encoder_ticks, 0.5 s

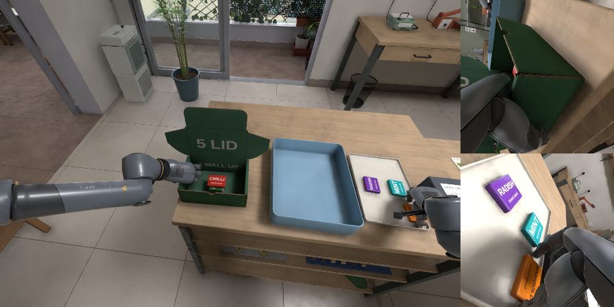R joints 21 96 -77 99 1 -36 97, 440 -598 803, -8 -41 -91, 95 -31 6, 47, tips 17 3 124, 27 90 125, 6 44 75, -13 40 67. L joints 50 66 -88 106 38 -11 -22, 570 153 811, 59 4 -80, 3 100 8, 16, tips 16 -31 123, 25 -63 124, 6 -63 124, -14 -64 121. Torso joints 683. Base. Head 0 49. Camera 128 0 1435, 66 0 -75, 0 -100 0
2286,3138,1168,3172,2057,1634,3154,47,17,3,124,27,90,125,6,44,75,-13,40,67,2619,2803,1044,3255,2479,1924,1792,16,16,-31,123,25,-63,124,6,-63,124,-14,-64,121,683,0,0,2048,2048,2602

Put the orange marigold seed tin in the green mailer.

2285,3138,1168,3171,2055,1634,3155,33,16,10,124,27,82,125,6,44,75,-13,40,67,2619,2803,1044,3255,2479,1924,1792,16,16,-31,123,25,-63,124,6,-64,124,-14,-64,121,683,0,0,2048,2049,2602
